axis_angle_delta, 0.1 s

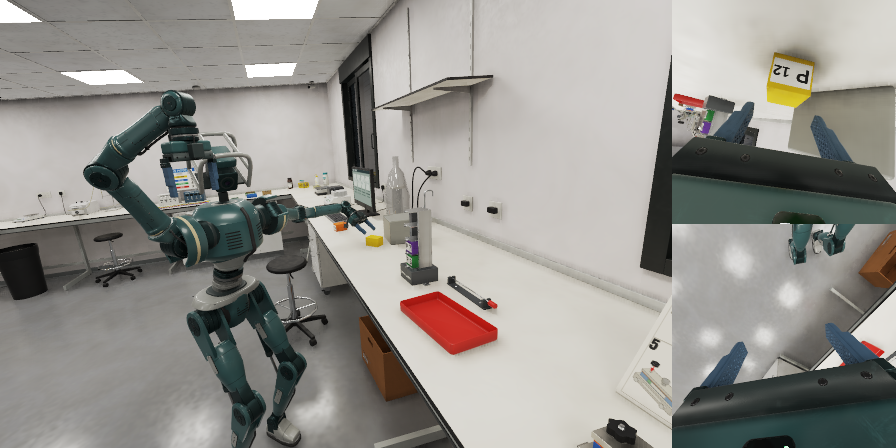R 321 -302 1392, 0 0 -100, 0 100 0, 110. L 275 752 986, 79 -13 -60, 17 99 1, 80. Base. Camera 1071 -791 1463, -53 81 -24, 84 53 -9

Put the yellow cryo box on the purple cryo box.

right position: 0.0 0.0 0.0
left position: 0.1 0.0 -3.1; rotation: -0.16 0.99 0.05 0.5; gripper: 7.0
base: 0.0 0.0 0.0
